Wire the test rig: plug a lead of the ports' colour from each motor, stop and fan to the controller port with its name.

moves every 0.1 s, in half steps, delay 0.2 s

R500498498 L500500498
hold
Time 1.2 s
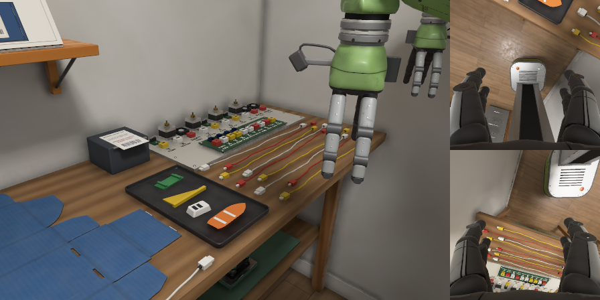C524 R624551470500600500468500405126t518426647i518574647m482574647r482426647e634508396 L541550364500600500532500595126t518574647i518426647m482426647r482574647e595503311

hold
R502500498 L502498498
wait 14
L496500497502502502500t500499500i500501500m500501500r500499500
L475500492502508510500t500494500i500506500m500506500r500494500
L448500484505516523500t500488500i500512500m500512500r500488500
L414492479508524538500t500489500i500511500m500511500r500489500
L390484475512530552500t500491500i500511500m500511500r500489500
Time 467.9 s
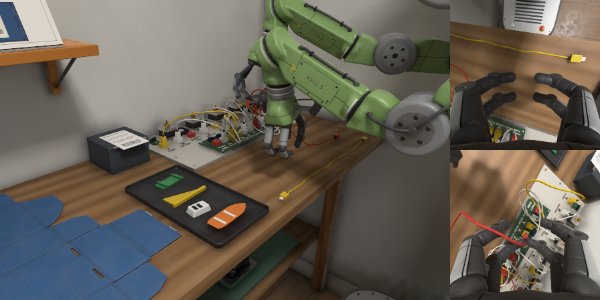C524 R512566486470594485407475525048t518469647i518533647m482509643r482493643e602529475 L534586442515598512438519424026t518521631i518479631m482478631r482521631e581549388

R436508466486550484500 L454484507510544528500e489512506
R436516466484550483500 L465486507507536521500
R446534471486542486500 L479490505504524515500
R466562485493528491500 L493494503
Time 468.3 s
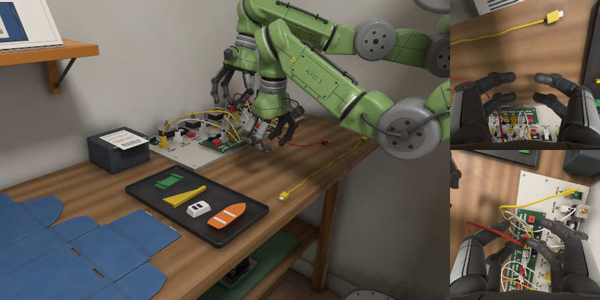C524 R499568479478596485419491559048t518469647i518533647m482509643r482493643e587521474 L524583444501599516415509448026t518521631i518479631m482478631r482521631e579552389

R487576492496514497500 L502498500502502502500
R500556498 L504498501
R504528501
hold
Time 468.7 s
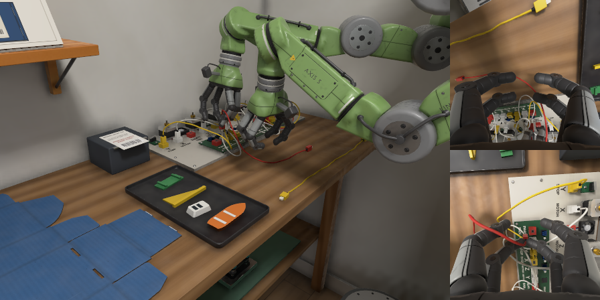C524 R494581477481597484428497569048t518469647i518533647m482509643r482493643e582522473 L523583444499599517413507452026t518521631i518479631m482478631r482521631e579553390

hold
hold
hold
hold
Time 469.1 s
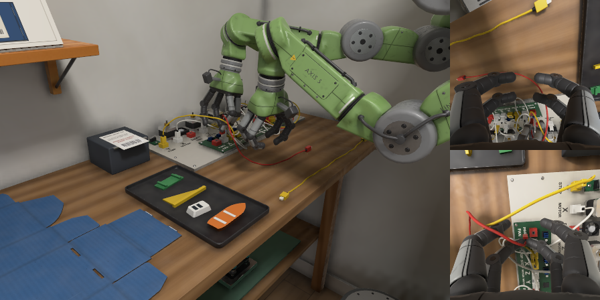C524 R494582477480597484428497569048t518469647i518533647m482509643r482493643e582523473 L523582444499599517413507452026t518521631i518479631m482478631r482521631e578552390

R506498501
hold
R504498503
hold
hold
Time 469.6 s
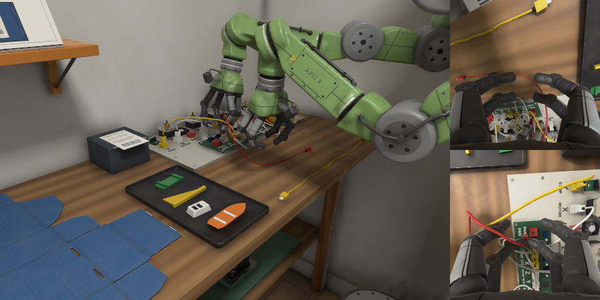C524 R494582477480597484428497569048t518469647i518533647m482509643r482493643e583523474 L523582444499599517413507452026t518521631i518479631m482478631r482521631e579552390

hold
R495502505
R488508512498498502500
R481510515498496502500
R483510516498496502500
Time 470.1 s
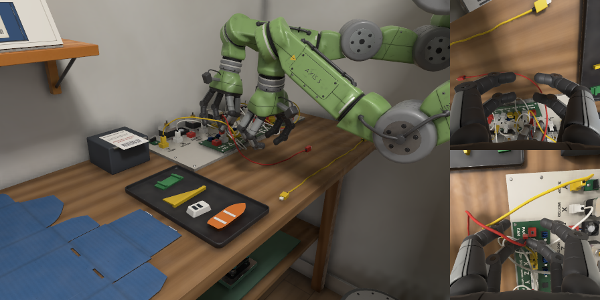C524 R492583478480597483427497569048t518469647i518533647m482509643r482493643e581523474 L523582444499599517413507452026t518521631i518479631m482478631r482521631e579552390

R490506511
R499504504
R502502500500500502500
hold
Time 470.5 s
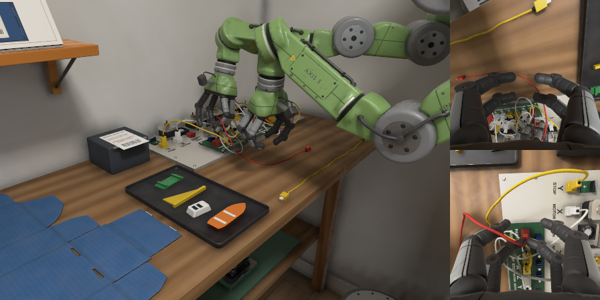C524 R490585480480596482426498567048t518469647i518533647m482509643r482493643e578522476 L523583444499599517413507452026t518521631i518479631m482478631r482521631e579553390

hold
hold
R502500498
R502502498
R502502498
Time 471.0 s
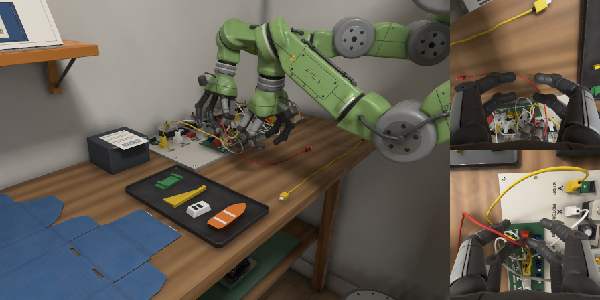C524 R490585480479596481426497567048t518469647i518533647m482509643r482493643e578522476 L523582444499599517413507452026t518521631i518479631m482478631r482521631e579552390

R504502501
R504504503
R504506503
R504506501
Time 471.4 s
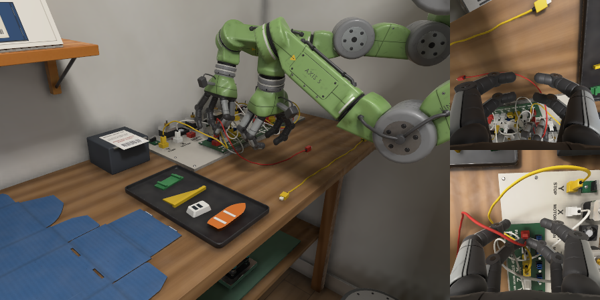C524 R490586480479596481426497567048t518469647i518533647m482509643r482493643e578523476 L523582444499599517413507452026t518521631i518479631m482478631r482521631e579552390

R504506501
hold
hold
hold
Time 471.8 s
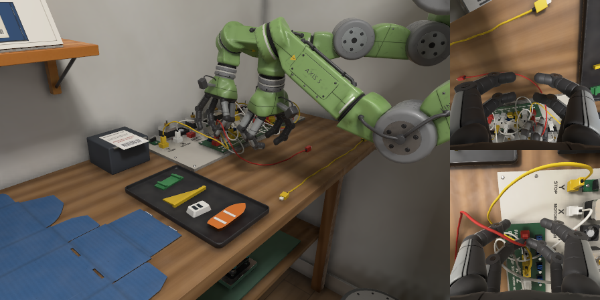C524 R490587480479596481426497567048t518469647i518533647m482509643r482493643e578523476 L523582444499599517413507452026t518521631i518479631m482478631r482521631e579552390

hold
R504512499498500502500
R506522499
R509530497
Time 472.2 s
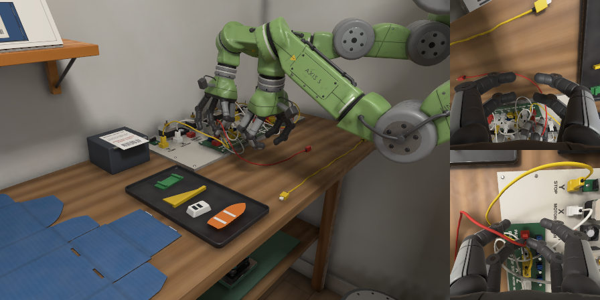C524 R490587480479596481426497567048t518469647i518533647m482509643r482493643e578523476 L523582444499599517413507452026t518521631i518479631m482478631r482521631e578552390

R509536495
R509538493
R509534493
R509534493
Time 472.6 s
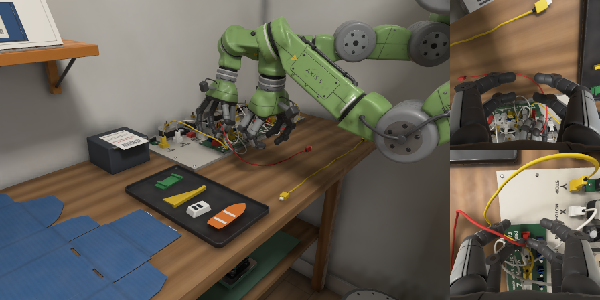C524 R490589480478596481426496567048t518469647i518533647m482510642r482493642e579525476 L523582444499599517413507452026t518521631i518479631m482478631r482521631e578552390

hold
hold
R506520499
R504508501
R504502501
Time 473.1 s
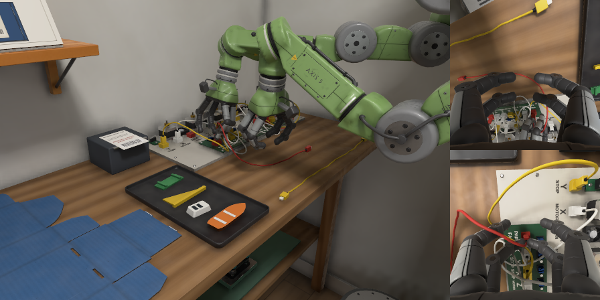C524 R490589480478596482426495567048t518469647i518533647m482510642r482494641e579525476 L523582444499599517413507452026t518521631i518479631m482478631r482521631e578553390

R504498501
R504498499
R504498499r500518491
hold
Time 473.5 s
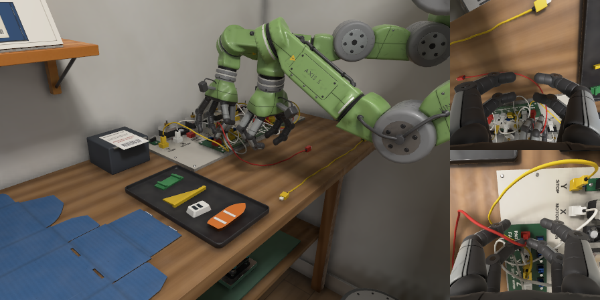C524 R490589480479596481426497567048t518469647i518533647m482509643r482493642e579524476 L522583444499599517413507452026t518521631i518479631m482478631r482521631e578553390

hold
Rt500500495i500502488m500515490r500483491
R504496499t500491495i500507496m500540494r500455494
R504486499t500485501i500514503m500551499r500443499
R508476499t500486504m500530508r500468507
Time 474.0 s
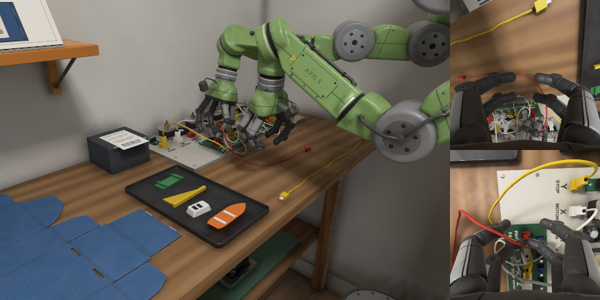C524 R490589480479596481426497567047t518469644i518533641m482514637r482488637e579524476 L523582444499599517413507452026t518521631i518479631m482478631r482521631e579552390

R516458502505500497500m500506507r500494507
R527444510509500491500m500494505r500508505e507488497 Le498498502
R538430518514500488500m500494503r500507503
R547422525517500484500
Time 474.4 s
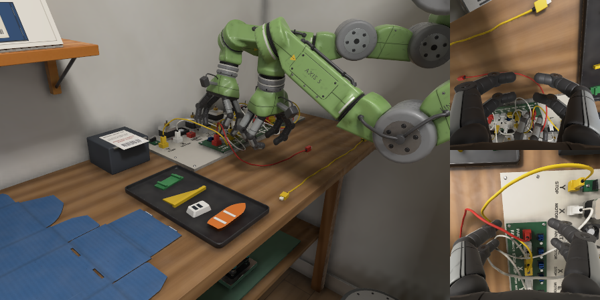C524 R492583480480596483426497567077t518453647i518546647m482552645r482448645e581522475 L523582444499599517413507452026t518521631i518479631m482478631r482521631e579552390

R551416526519500483500e505466497 Le498498502
R547416525519500485500m500499500e501464496
R538424518514500488500e501464496
R527438510510500489500e498466498
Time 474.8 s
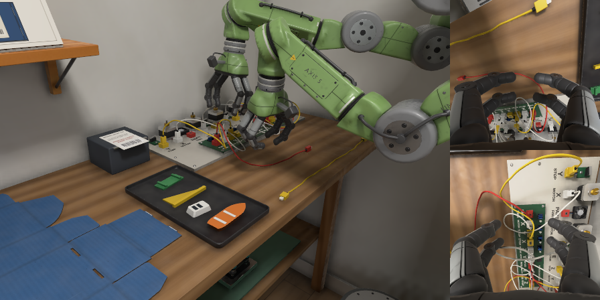C524 R501567485490599494426496567077t518453647i518546647m482548647r482453646e583516474 L523583444499599517413507452026t518521631i518479631m482478631r482521631e579552390

R516466502
R508484501
R504496501
hold
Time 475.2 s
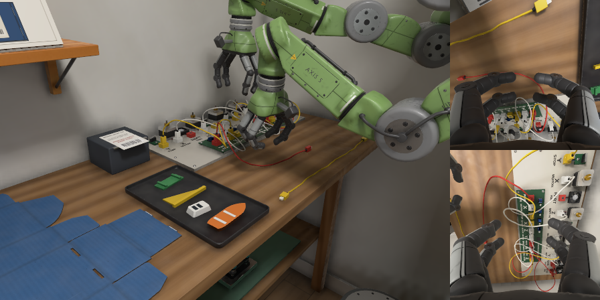C524 R506557487495600500426497567077t518453647i518546647m482547647r482453646e583512474 L523582444499599517413507452026t518521631i518479631m482478631r482521631e579552389

hold
hold
hold
hold
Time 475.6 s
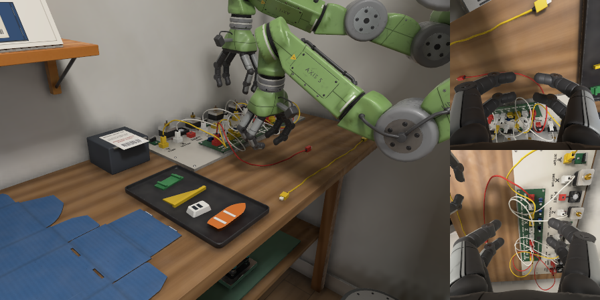C524 R506556488496600500426497567077t518453647i518546647m482547647r482453646e583512474 L523582444499599517413507452026t518521631i518479631m482478631r482521631e579552389

hold
hold
hold
hold
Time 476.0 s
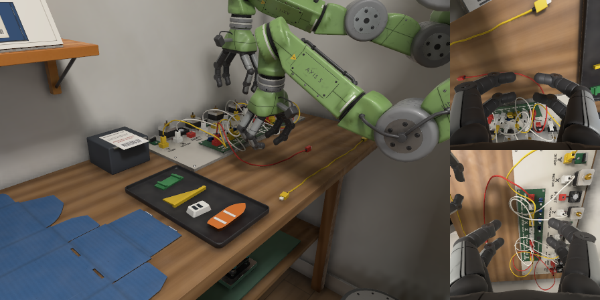C524 R506556488496600500426497567077t518453647i518546647m482547647r482453646e583512474 L523582444499599517413507452026t518521631i518479631m482478631r482521631e579552389

hold
hold
hold
hold
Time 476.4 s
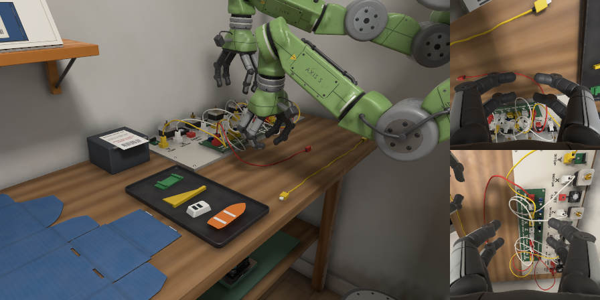C524 R506556488496600500426497567077t518453647i518546647m482547647r482453646e583512474 L523582444499599517413507452026t518521631i518479631m482478631r482521631e579552389

hold
hold
hold
R523498510502500502500t500502500i500497500m500497500r500503500
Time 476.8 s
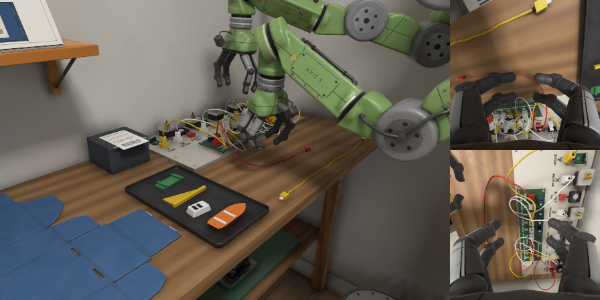C524 R506556488496600500426497567077t518453647i518546647m482547647r482453646e583512474 L523582444499599517413507452026t518521631i518479631m482478631r482521631e579552389

R547498523505500507500t500508494i500492492m500492493r500509493
R575496538507500509500t500511489i500488487m500488488r500512488
R596494549508500511500t500511487i500488486m500488486r500512486
R605494553510500512500t500510490i500490491m500489490r500510490e595548502
